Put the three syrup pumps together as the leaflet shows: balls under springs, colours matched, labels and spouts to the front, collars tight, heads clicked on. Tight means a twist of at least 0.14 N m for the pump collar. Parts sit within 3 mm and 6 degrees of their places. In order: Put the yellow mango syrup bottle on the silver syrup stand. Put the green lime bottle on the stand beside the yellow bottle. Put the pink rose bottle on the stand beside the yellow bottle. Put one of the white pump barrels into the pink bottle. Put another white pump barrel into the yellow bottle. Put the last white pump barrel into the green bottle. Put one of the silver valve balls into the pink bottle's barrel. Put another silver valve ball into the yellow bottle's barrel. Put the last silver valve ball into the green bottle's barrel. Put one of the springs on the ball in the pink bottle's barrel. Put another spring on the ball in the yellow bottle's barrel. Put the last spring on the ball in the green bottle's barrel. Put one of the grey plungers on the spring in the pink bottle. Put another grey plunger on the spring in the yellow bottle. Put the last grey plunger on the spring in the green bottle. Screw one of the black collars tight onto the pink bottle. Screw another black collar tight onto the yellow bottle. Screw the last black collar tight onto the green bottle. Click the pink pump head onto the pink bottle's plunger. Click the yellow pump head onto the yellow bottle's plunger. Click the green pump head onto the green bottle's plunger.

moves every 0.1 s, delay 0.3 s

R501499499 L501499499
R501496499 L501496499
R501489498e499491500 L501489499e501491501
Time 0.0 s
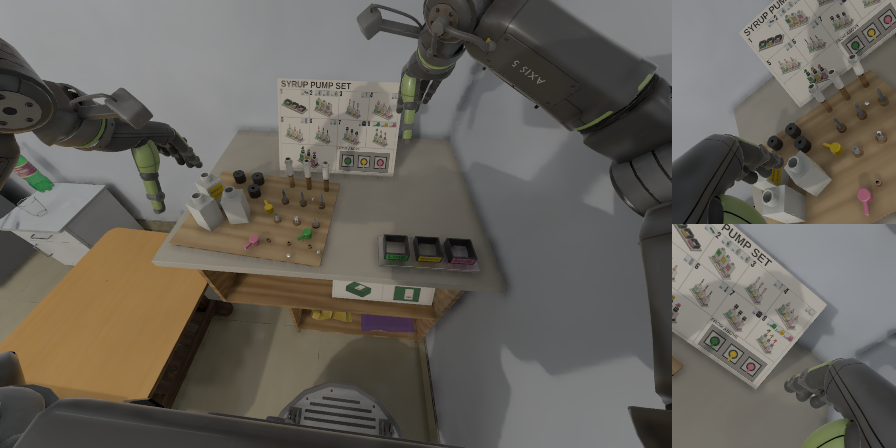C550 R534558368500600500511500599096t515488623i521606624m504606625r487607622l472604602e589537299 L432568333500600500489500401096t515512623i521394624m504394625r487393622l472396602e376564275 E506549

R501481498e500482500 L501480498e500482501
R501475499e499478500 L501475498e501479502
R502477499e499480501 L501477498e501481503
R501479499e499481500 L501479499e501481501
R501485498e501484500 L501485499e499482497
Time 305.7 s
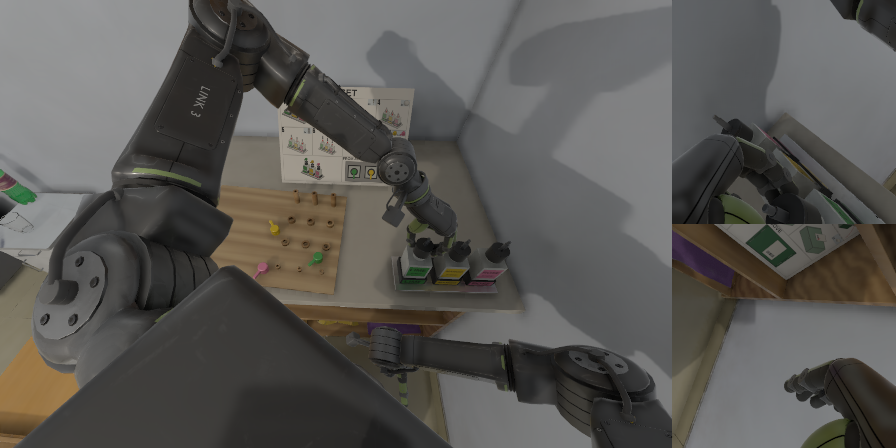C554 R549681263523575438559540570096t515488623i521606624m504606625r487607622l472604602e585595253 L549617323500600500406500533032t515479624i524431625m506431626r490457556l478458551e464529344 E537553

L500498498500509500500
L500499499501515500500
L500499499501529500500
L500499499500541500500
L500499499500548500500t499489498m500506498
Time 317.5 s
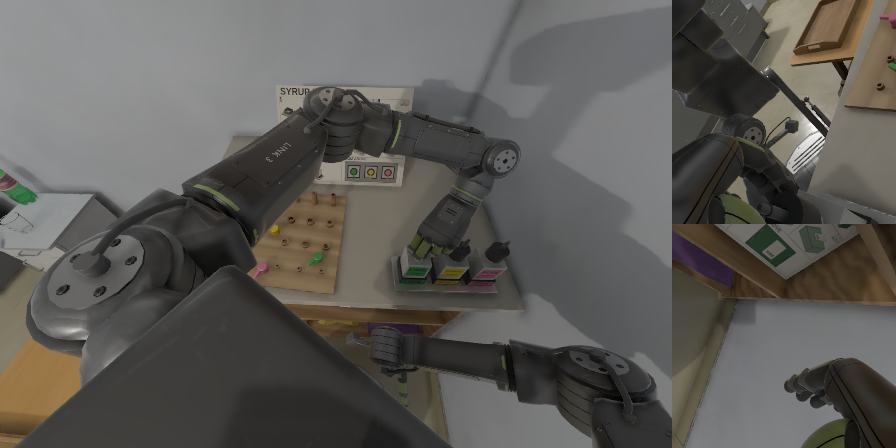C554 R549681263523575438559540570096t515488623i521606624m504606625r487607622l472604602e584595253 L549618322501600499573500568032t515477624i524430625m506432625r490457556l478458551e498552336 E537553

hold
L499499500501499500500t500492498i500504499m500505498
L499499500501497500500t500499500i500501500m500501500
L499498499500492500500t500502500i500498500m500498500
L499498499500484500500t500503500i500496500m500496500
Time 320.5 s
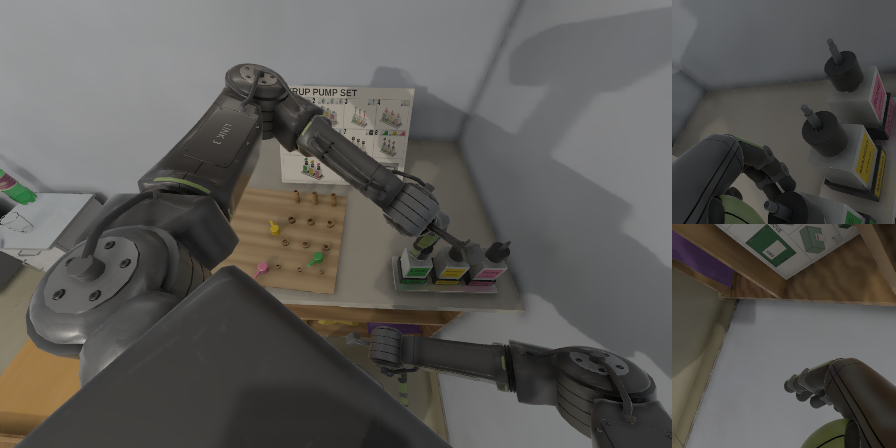C554 R549681263523575438559540570096t515488623i521606624m504606625r487607622l472604602e585595253 L549617323500600500434500425042t515482624i524424625m506424625r490460566l479461559e468548346 E537553

Re499499500 L499500498500447502500e548478481
L500498499501447502500e541479480
Re501500500 L500499498500447502500t501500500e533489482
L499499498499448502500e527487483
L499499498499461501500e522477484
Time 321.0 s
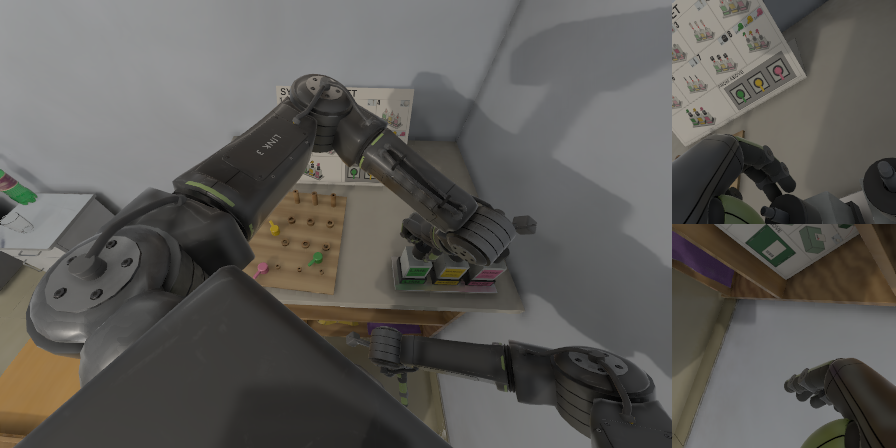C554 R549681263523575438559540570096t515488623i521606624m504606625r487607622l472604602e585595253 L549618323501600500528500404043t514482624i524424625m506424625r490460566l479461559e492549339 E537553

L500499495499478501500e522458478
L500498497500486500500e526443466
L500497500501487500500e519459471
L500497501500488500500e512481481
L499499500499490500500e508491488
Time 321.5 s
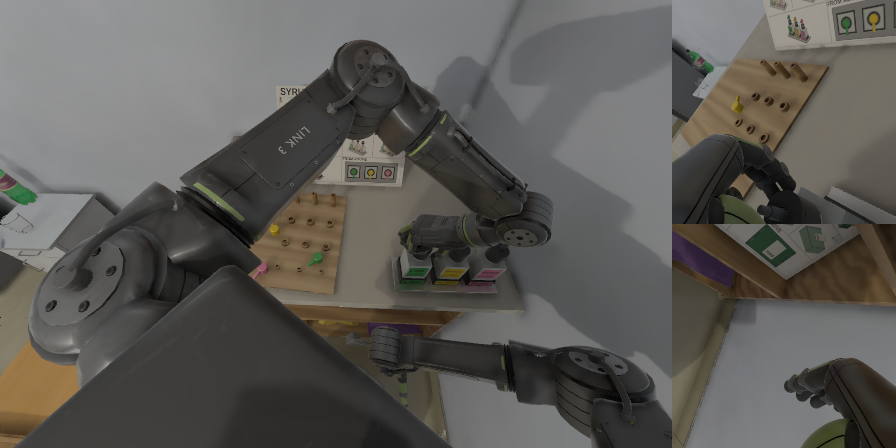C554 R549681263523575438559540570096t515488623i521606624m504606625r487607622l472604602e584595253 L549618322500600500583500444043t515482624i524424625m506424625r490460566l479461559e507537329 E537553

hold
L499499500
hold
hold
L499499498500502500500t500495500i500504500m500505500
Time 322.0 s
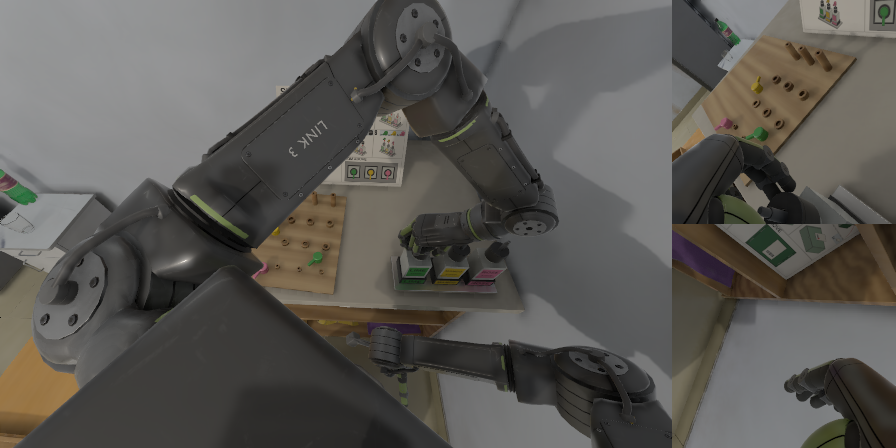C554 R549681263523575438559540570096t515488623i521606624m504606625r487607622l472604602e584595253 L549618323500600500591500459043t515482624i524424625m506424625r490460566l479461559e513524319 E537553

L499499498500504500500e500503502
L500499499500508500500t500495500i500504500m500505500e497506506
L499499500500514500500t500496500i500504500m500505500e493507510
L498500500500530500500t500501500i500504500m500501500e487511517
L498500500500546499500i500504500e478516525
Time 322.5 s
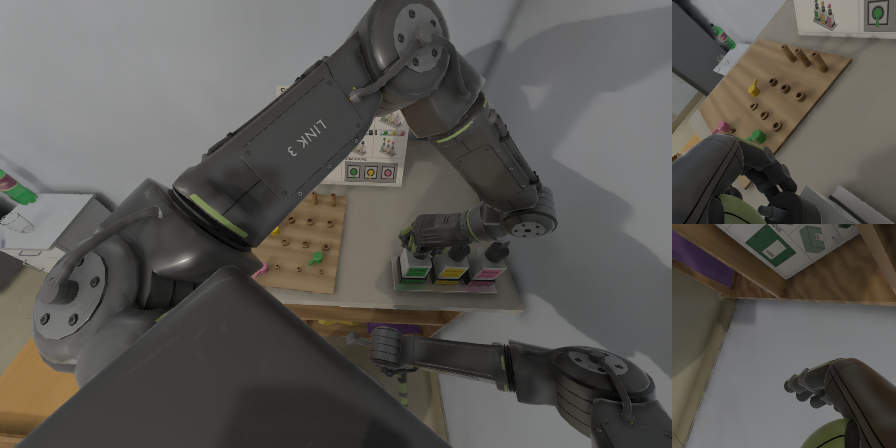C554 R549681263523575438559540570096t515488623i521606624m504606625r487607622l472604602e584595253 L549618323500600500589500455035t515479624i524428625m506428625r490460566l479461559e513524320 E537553

L499499500500553499500t499494499i500501500m500502499e471523530
L500499500500555499500t500486497i499502499m500506498r500500498l500500498e465525531
L500499500500554498500t500482496i499504499m500508498r500500497l501500497e463516526
L500499499500554498500i499506499
L500499499501555499500r500500497l501499497
